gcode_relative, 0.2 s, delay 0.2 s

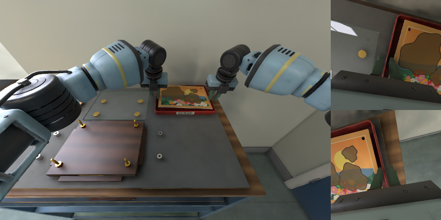R 672 -230 44, 19 3 -98, 0 -100 -3, 19. L 676 49 55, 19 4 -98, 0 -100 -4, 19. Base. Head 0 44. Camera 219 -1 401, 72 0 -69, 0 -100 0

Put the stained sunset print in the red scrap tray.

T1 G91 G1 X0.0 Y0.0 Z0.0 A0.0 B0.0 C0.0 S20.1
T2 G91 G1 X-0.1 Y-0.2 Z-0.6 A-0.2 B0.0 C0.2 S20.1
